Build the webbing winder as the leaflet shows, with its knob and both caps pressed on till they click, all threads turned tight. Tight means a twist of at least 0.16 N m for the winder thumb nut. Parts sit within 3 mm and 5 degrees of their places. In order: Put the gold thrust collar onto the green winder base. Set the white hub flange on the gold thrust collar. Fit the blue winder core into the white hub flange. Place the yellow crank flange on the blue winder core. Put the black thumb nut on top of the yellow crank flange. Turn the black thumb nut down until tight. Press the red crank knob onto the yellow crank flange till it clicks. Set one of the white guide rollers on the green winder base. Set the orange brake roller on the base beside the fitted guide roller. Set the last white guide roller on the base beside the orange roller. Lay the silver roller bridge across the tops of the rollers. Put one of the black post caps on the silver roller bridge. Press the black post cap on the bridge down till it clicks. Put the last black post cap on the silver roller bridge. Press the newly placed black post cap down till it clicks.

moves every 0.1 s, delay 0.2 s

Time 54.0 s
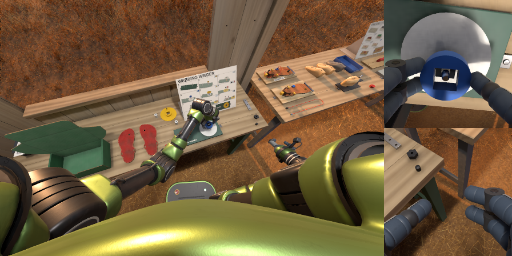C562 R620659316535565568589500454034t500474645i512525646m488525646e538650244 L533687359501600500593499536044t500530645i512469647m488468647e472643279 E496562

L499503499501505502500
L500505499
L500507499
L499508499500501501500
L499509499
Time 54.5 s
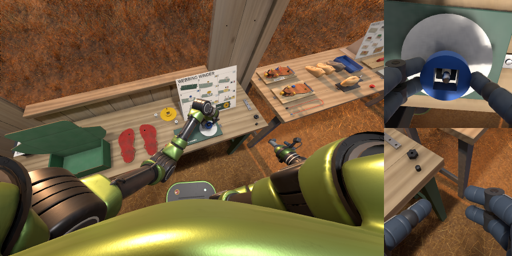C562 R620659316535565568589500454034t500474645i512525646m488525646e538650244 L533688359499600501595501532044t500530645i512469647m488468647e472642280 E496562

L499511499
L499512499
L499512499
L499510499
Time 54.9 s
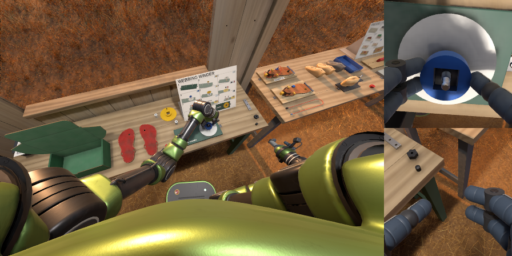C562 R620659316535565568589500454034t500474645i512525646m488525646e538650244 L533691359498600500595502532044t500530645i512469647m488468647e472642280 E496562

L499506499
hold
hold
hold
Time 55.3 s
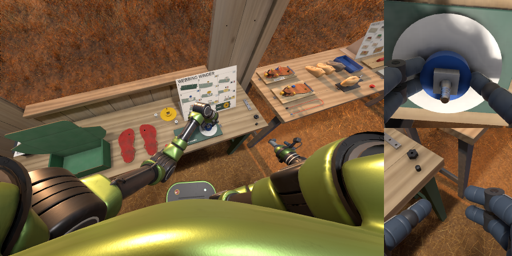C562 R620659316535565568589500454034t500474645i512525646m488525646e538650244 L533695359498600500595502531044t500530645i512469647m488468647e472643279 E496562

L500500499t500488497i500511498m500511498
Lt500496499i500504499m500504499
Lt500501500i500499500m500499500
L499499499t500502500i500498500m500498500
Lt500503500i500497500m500497500
L499497499t500504500i500496500m500496500
L499488499t500514500i500488500m500488500
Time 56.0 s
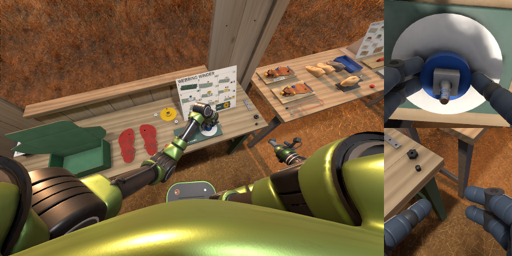C562 R620659316535565568589500454034t500474645i512525646m488525646e538650244 L533695359498600500595502531048t500532645i512467647m488466647e472643279 E496562

L499478499t500516500i500486500m500487500
L499468499t500513500
L497463499t500506500
L487465497501497500500
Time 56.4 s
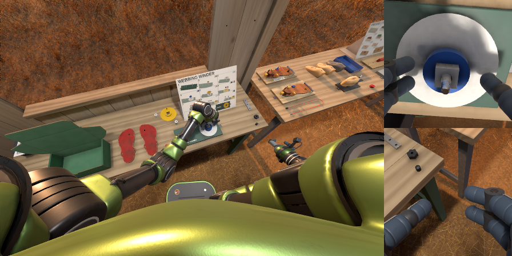C562 R620659316535565568589500454034t500474645i512525646m488525646e538650244 L533691359498600500595502532072t500545645i512456647m488456647e472643279 E496562

L475471495502495500500
L458480493502491501500
L446485493502489501500
L437490496503486501500
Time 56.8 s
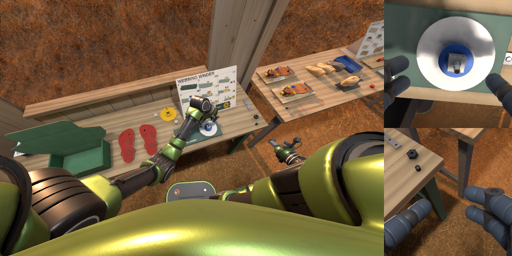C562 R620659316535565568589500454034t500474645i512525646m488525646e538650244 L528680358498600502594501535079t500549645i512452647m488453647e471643278 E496562

L434494501503485501500
L434497506503484502500
L435499512503484503500
L437502519503483503500
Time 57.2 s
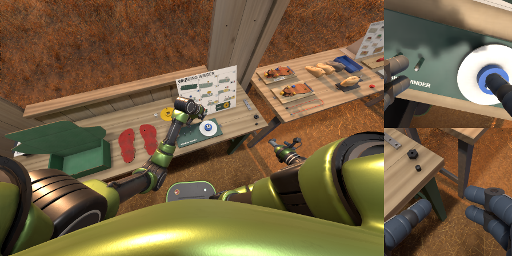C562 R620659316535565568589500454034t500474645i512525646m488525646e538650244 L507677357497600505587500550079t500549645i512452647m488453647e463648271 E496562

L439503526504483503500
L442506532503483503500
L446507537503484503500
L450509542503484503500
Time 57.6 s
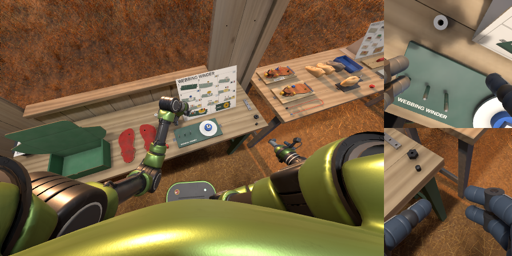C562 R620659316535565568589500454034t500474645i512525646m488525646e538650244 L485677364493599507575500566079t500549645i512452647m488453647e457649269 E496562

L455511545504485503500
L461514545503486503500
L468516542503488502500
L476518534502491502500
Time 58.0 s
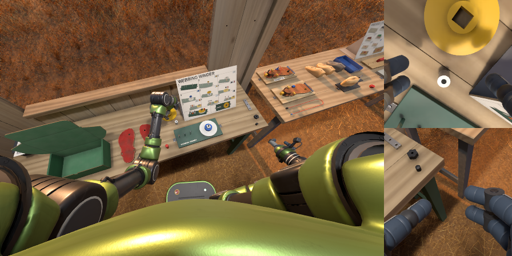C562 R620659316535565568589500454034t500474645i512525646m488525646e538650244 L468681379488599509561500579079t500549645i512452647m488453647e454647275 E496562

L484518524502494501500
L492513513501497501500
hold
hold
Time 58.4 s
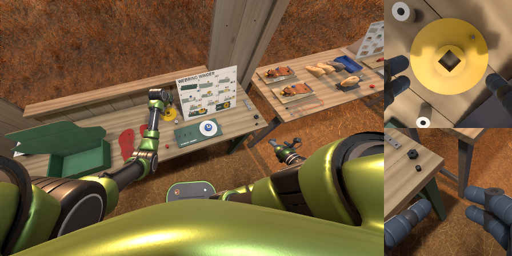C562 R620659316535565568589500454034t500474645i512525646m488525646e538650244 L459687390486599509552500585079t500549645i512452647m488453647e453643284 E496562

hold
hold
hold
hold
L501500499
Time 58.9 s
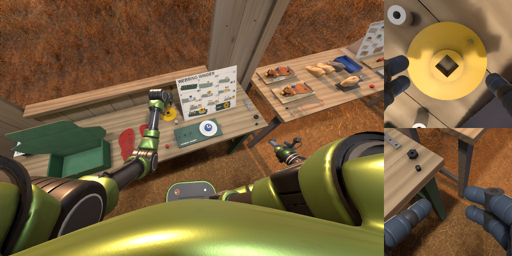C562 R620659316535565568589500454034t500474645i512525646m488525646e538650244 L459688391485598509552500585079t500549645i512452647m488453647e453643285 E496562

hold
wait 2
L499504500499499497500t500495500i500504500m500504500
L499510500497499495500t500494500i500505500m500505500
L498517500496499492500i500505500
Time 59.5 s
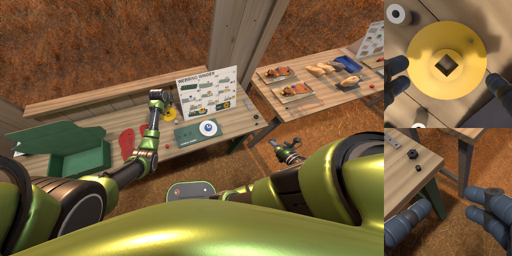C562 R620659316535565568589500454034t500474645i512525646m488525646e538650244 L459688391485598509552500585079t500549645i512452647m488453647e453643285 E496562

L499521500495499492500t500495500i500505500m500505500
L499523500495499492500t500495500i500505500m500505500
L499521500496499493500t500495500i500505500m500505500
L499518499497500495500t500495500i500505500m500505500
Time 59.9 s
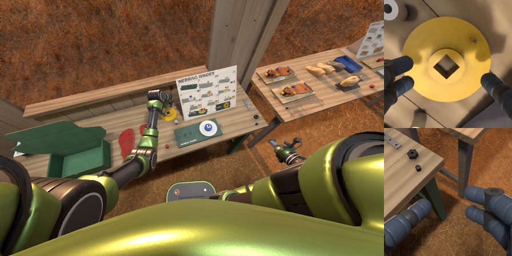C562 R620659316535565568589500454034t500474645i512525646m488525646e538650244 L459693391492600505551500586069t500543645i512457647m488457647e451642287 E496562

L499513499498500497500t500495500i500505500m500505500
L500507499499500498500t500495500i500505500m500505500
Lt500495500i500505500m500505500
L500500499t500495500i500505500m500505500
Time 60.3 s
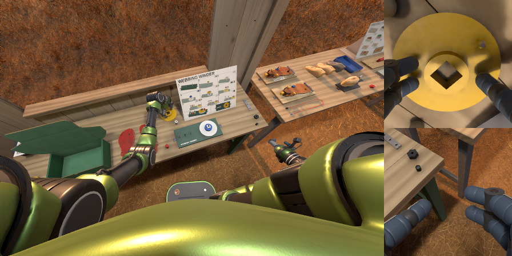C562 R620659316535565568589500454034t500474645i512525646m488525646e538650244 L459700391499600500550500586057t500537645i512463647m488463647e450641289 E496562

Lt500495500i500505500m500505500
Lt500495500i500505500m500505500
Lt500495500i500505500m500505500
Lt500501500i500505500m500501500
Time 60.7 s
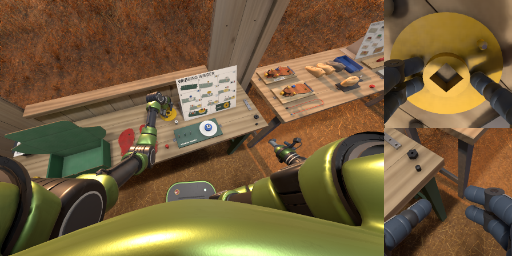C562 R620659316535565568589500454034t500474645i512525646m488525646e538650244 L459701391500600500550500586045t500531645i512469647m488469647e450640289 E496562

L500497499t500493499i500506499m500506499
L500489499t500484495i500511497m500512497
L500478498t500476492i500516495m500517495
L502467495500503500500t500478492
L506461488500506500500i500518495m500518495
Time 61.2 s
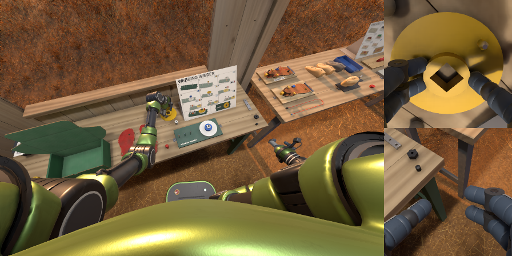C562 R620659316535565568589500454034t500474645i512525646m488525646e538650244 L459699391500600500550500586041t500529645i512471647m488471647e450640289 E496562

L513460478500512500500t500479493
L520463468500517500500
L525468463500521500500
L527473462500523500500
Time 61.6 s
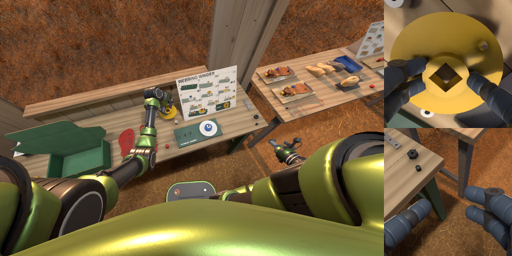C562 R620659316535565568589500454034t500474645i512525646m488525646e538650244 L462687386500600500558500582040t500527645i512471647m488471647e450642287 E496562

L529478464500523500500
L530481466499523500500
L532484469499523500500
L533485471499524500500
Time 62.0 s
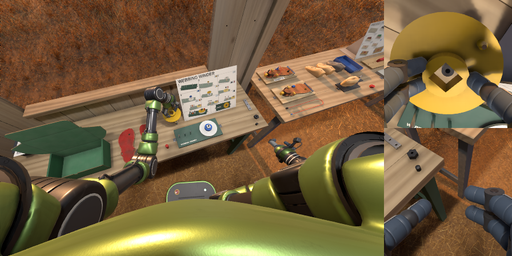C562 R620659316535565568589500454034t500474645i512525646m488525646e538650244 L472678374500600501577499564040t500527645i512471647m488471647e452645280 E496562

L534487474499524500500
L535488476499523500500
L536489479500523499500
L537491481500523499500
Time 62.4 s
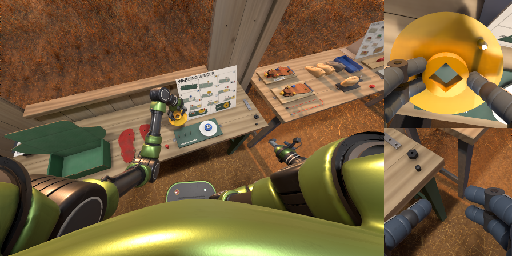C562 R620659316535565568589500454034t500474645i512525646m488525646e538650244 L483673365499600501592500539040t500527645i512471647m488471647e455646277 E496562

L537492484500523499500
L539493486500523500500
L540494489500523500500
L541496491500523500500
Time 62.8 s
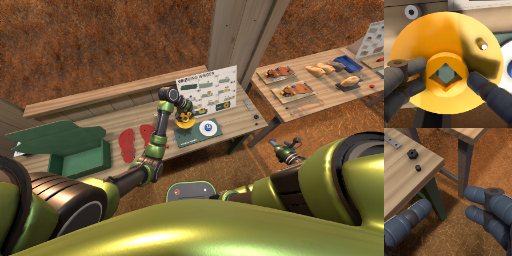C562 R620659316535565568589500454034t500474645i512525646m488525646e538650244 L496670359500600501599500513040t500527645i512471647m488471647e458646278 E496562

L542498494499523500500
L544500496500523499500
L545503498500523499500
L545506500500523499500
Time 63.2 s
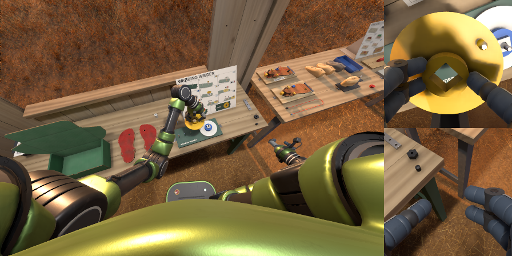C562 R620659316535565568589500454034t500474645i512525646m488525646e538650244 L511669357499600500599501485040t500527645i512471647m488471647e464643282 E496562

L543511503500522500500
L539516504500519500500
L529523503500514500500
L518529502500509499500
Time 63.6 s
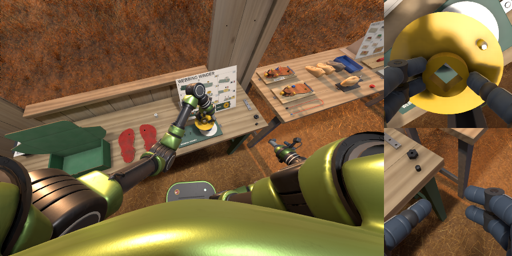C562 R620659316535565568589500454034t500474645i512525646m488525646e538650244 L526672357500600500591500459040t500527645i512471647m488471647e472638288 E496562

L508531500
L502530500
L499520499
hold
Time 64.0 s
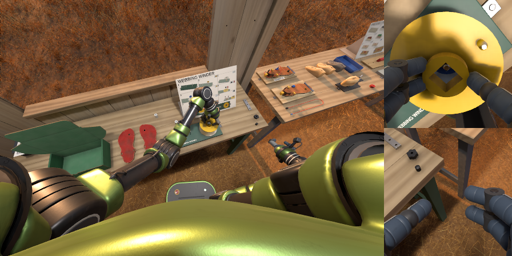C562 R620659316535565568589500454034t500474645i512525646m488525646e538650244 L533682358500600500586500449040t500527645i512471647m488471647e476635292 E496562

hold
hold
hold
hold
hold
